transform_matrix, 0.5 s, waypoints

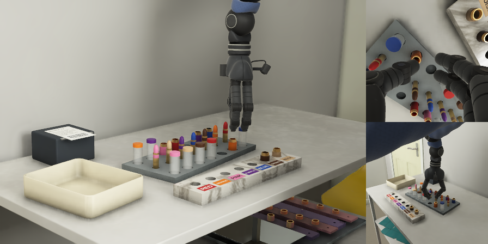R 698 -170 95, -5 8 -100, -58 81 9, 23, tips 0 -24 176, 15 22 178, -15 22 178. Camera 68 1276 472, 47 -85 -24, -87 -49 2
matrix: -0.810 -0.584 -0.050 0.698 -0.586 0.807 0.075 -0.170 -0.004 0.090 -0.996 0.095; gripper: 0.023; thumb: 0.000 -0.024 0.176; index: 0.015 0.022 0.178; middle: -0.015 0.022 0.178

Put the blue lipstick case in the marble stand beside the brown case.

matrix: -0.815 -0.578 -0.051 0.821 -0.580 0.810 0.083 -0.250 -0.007 0.097 -0.995 0.103; gripper: 0.022; thumb: 0.000 -0.023 0.177; index: 0.015 0.021 0.179
